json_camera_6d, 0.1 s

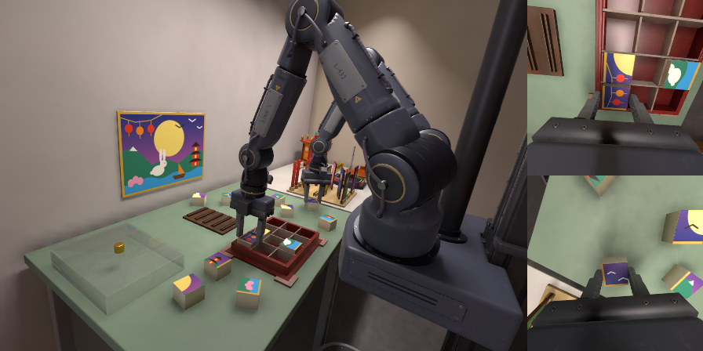R 200 99 1044, -10 96 27, -99 -6 -14, 45. L -39 165 698, -9 96 27, 85 22 -48, 53. Base. Camera 404, 10 -96 -27
{"right": {"position": [0.200, 0.099, 1.044], "rotation": [0.117, 0.281, -0.953, -0.988, -0.059, -0.139], "gripper": 0.045}, "left": {"position": [-0.039, 0.165, 0.698], "rotation": [0.522, -0.184, 0.833, 0.848, 0.220, -0.483], "gripper": 0.053}, "base": [0.000, 0.000, 0.000]}

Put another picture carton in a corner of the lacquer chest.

{"right": {"position": [0.200, 0.087, 1.037], "rotation": [0.130, 0.281, -0.951, -0.987, -0.055, -0.152], "gripper": 0.043}, "left": {"position": [-0.039, 0.145, 0.696], "rotation": [0.519, -0.188, 0.834, 0.850, 0.221, -0.479], "gripper": 0.053}, "base": [0.000, 0.000, 0.000]}
